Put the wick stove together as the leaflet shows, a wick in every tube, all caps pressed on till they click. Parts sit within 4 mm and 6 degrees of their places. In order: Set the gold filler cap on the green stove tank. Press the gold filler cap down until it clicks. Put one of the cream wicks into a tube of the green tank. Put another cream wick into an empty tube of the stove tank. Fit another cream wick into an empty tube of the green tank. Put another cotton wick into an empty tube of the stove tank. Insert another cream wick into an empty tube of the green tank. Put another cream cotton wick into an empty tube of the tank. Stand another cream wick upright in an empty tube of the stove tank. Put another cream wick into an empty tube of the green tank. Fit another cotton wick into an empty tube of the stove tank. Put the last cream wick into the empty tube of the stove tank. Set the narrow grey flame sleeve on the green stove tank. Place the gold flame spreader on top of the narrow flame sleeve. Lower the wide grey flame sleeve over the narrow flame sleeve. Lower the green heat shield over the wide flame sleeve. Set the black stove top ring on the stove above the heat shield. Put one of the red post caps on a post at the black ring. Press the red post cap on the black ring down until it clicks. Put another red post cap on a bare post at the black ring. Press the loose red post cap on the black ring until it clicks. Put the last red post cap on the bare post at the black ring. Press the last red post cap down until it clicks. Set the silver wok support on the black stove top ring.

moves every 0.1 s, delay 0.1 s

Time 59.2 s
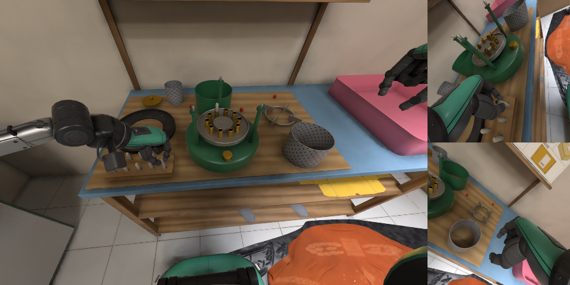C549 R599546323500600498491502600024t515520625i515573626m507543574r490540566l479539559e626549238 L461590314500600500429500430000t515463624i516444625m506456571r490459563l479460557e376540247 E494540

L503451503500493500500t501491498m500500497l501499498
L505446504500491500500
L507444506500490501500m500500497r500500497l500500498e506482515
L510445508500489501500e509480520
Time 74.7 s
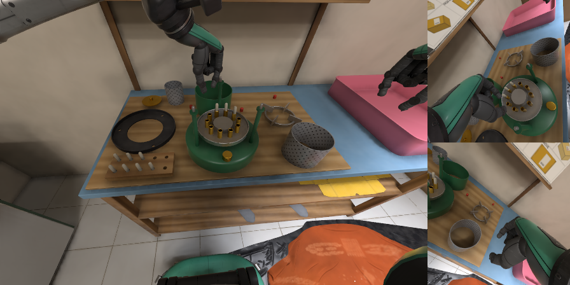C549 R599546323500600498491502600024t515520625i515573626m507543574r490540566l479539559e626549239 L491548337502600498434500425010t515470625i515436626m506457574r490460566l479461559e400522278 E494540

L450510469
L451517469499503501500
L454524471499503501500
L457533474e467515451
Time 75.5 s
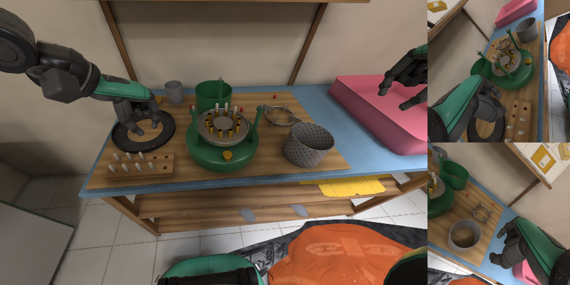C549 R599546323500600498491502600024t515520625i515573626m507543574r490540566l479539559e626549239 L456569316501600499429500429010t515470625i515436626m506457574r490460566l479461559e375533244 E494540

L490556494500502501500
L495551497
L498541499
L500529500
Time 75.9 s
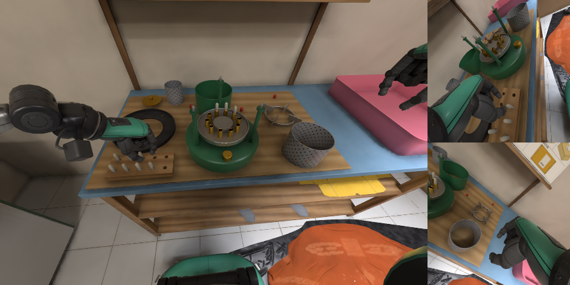C549 R599546323500600498491502600024t515520625i515573626m507543574r490540566l479539559e626549238 L452590313500600499428500431010t515470625i515436626m506457574r490460566l479461559e374538239 E494540

L501517501
L501508501
L501503501
hold
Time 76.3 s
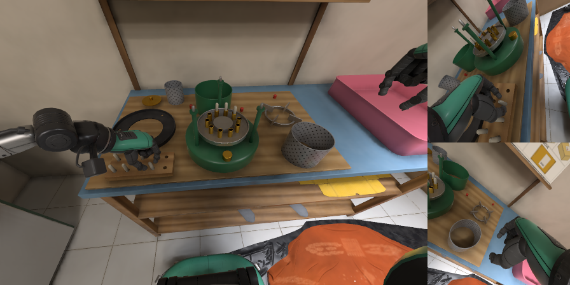C549 R599546323500600498491502600024t515520625i515573626m507543574r490540566l479539559e626549238 L452596313500600500428500431010t515470625i515436626m506457574r490460566l479461559e374539240 E494540

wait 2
Lt500494500i500506500
hold
Lt500494500i501506500
Lt500494500i501506500
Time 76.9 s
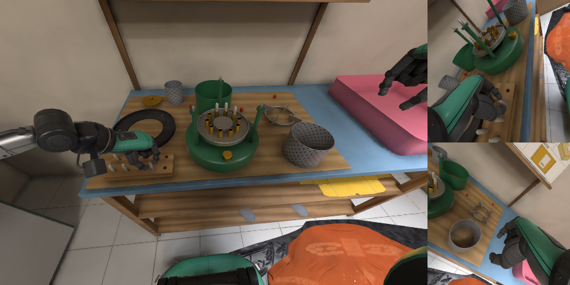C549 R599546323500600498491502600024t515520625i515573626m507543574r490540566l479539559e626549238 L452596313500600500428500431002t515466625i516441626m506457574r490460566l479461559e374539240 E494540

Lt500494500i501506500
Lt500498499i500503499
Lt501494497i501507497m500500499r500500499l500500499
Lt501492496i501508496m500500497r500500497l501500497
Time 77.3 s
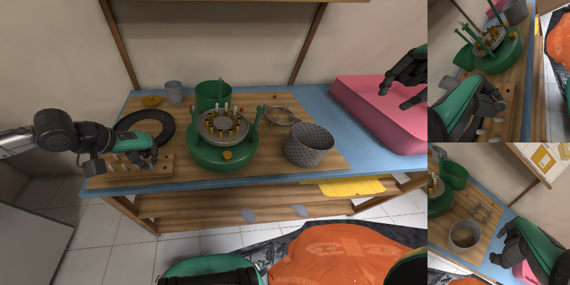C549 R599546323500600498491502600024t515520625i515573626m507543574r490540566l479539559e626549239 L452596313500600500428500431000t515464625i516443626m506457574r490460566l479461559e374539240 E494540

L501495501t501490497i502509497
L501486501m500500497r500500497
L501472501m500500497r500500497l501499498
L502459501i501509497m500500497l501499498
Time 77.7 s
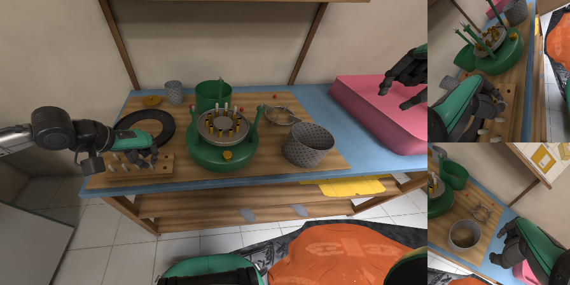C549 R599546323500600498491502600024t515520625i515573626m507543574r490540566l479539559e626549238 L452593313500600500428500431000t515463624i517443626m506457570r490460562l479461556e374538239 E494540

L503449502500499500500i501510497m500500497r500500497l500500498
L505444503m500500497r500500497l500500498e502485507
L508442504500499500500m500500497l500500498e505484514
L512441506499498500500e506483519
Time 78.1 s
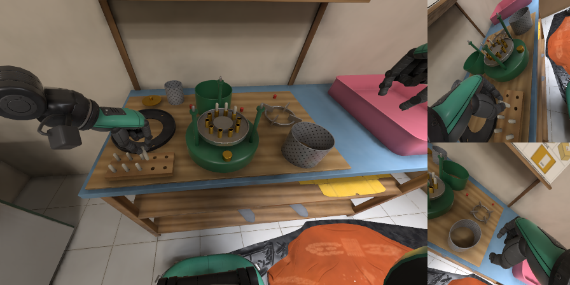C549 R599546323500600498491502600024t515520625i515573626m507543574r490540566l479539559e626549238 L453573314500600500428500430000t515463625i517444626m506457567r490460559l479460553e374533242 E494540

L517444508499498500500m500499497r500499498l500499498
L521444511
L527449514500499500500
L534453517500498500500m500499499r499499499l500499499
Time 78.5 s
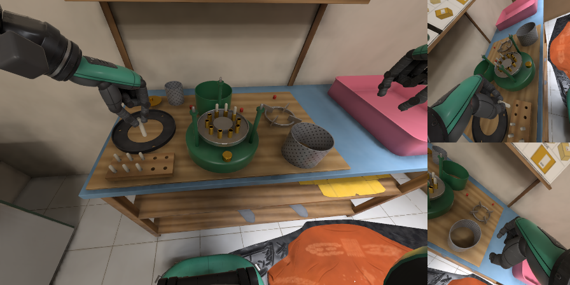C549 R599546323500600498491502600024t515520625i515573626m507543574r490540566l479539559e626549239 L460550317500600500430500429000t515463625i517444626m506456563r491459557l479459551e380527254 E494540

L541462520500497500500e531475542
L547472523
L551482525500498500500r500498499
L554491527500498500500
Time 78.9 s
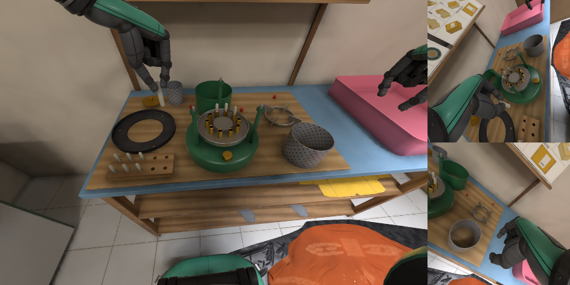C549 R599546323500600498491502600024t515520625i515573626m507543574r490540566l479539559e626549239 L476536324500600499432500427000t515463625i517444626m506455563r490458556l478458551e393518271 E494540

L555500527
L555506527501498500500e543491528
L554513527501498500500e545494525
L552519526501498499500e543497521
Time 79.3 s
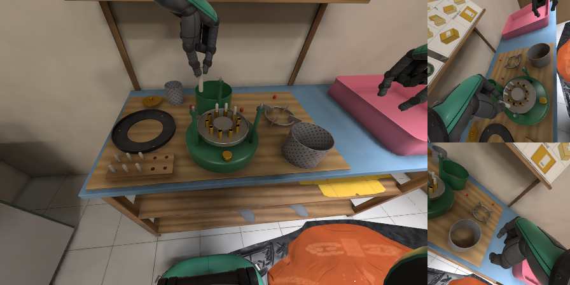C549 R599546323500600498491502600024t515520625i515573626m507543574r490540566l479539559e626549238 L498535335500600499434499425000t515463625i517444626m506455563r490457556l478458550e412514283 E494540

L548529524501498499500e540506519
L542537522501498499500e535512516
L534546518e527518513
L523551513501499500500e516521509
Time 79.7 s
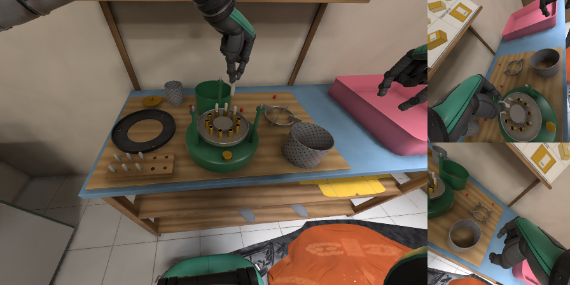C549 R599546323500600498491502600024t515520625i515573626m507543574r490540566l479539559e626549238 L516547343500600499436499423000t515463625i517444626m506455563r490457556l478458550e427517290 E494540

L513548507501499500500e507520506
L506537504t503491497e501515503
L502522502500499499500i500507497r500500501l500500501
L501511501t502494498i500505498m500501501
